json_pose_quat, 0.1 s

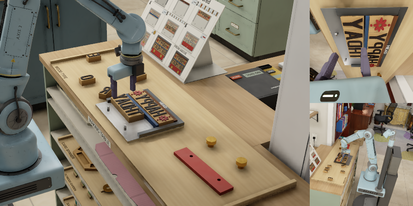R 429 -65 89, 0 0 -100, 98 20 0, 60. Camera -200 -1320 860, 43 75 -51, 88 -48 3
{"arm": {"position": [0.429, -0.065, 0.089], "rotation": [0.000, -0.631, -0.776, 0.002], "gripper": 0.060}}

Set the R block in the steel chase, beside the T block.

{"arm": {"position": [0.423, -0.002, 0.091], "rotation": [0.000, -0.540, -0.842, 0.002]}}
